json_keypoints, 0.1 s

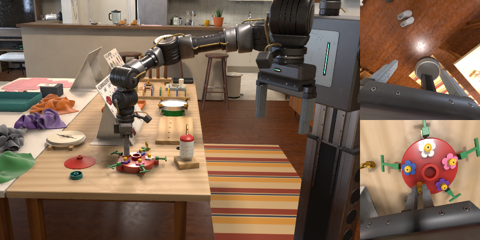R 597 -406 54, 0 0 -100, 40 92 0, 13. L 544 294 369, 0 0 -100, 0 -100 0, 110. Base. Camera 1104 793 597, -50 -81 -31, -85 52 2
{"right": {"points": [597.2, -405.2, 173.8, 590.4, -420.7, 53.9, 603.4, -390.6, 53.7]}, "left": {"points": [544.4, 294.3, 489.4, 544.3, 229.3, 369.4, 544.3, 359.3, 369.4]}, "base": [0.0, 0.0, 0.000]}

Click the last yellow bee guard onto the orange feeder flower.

{"right": {"points": [595.6, -403.8, 173.2, 585.7, -425.9, 53.3, 604.6, -382.0, 53.2]}, "left": {"points": [543.9, 295.2, 489.3, 543.7, 230.1, 369.4, 543.7, 360.1, 369.3]}, "base": [0.0, 0.0, 0.001]}
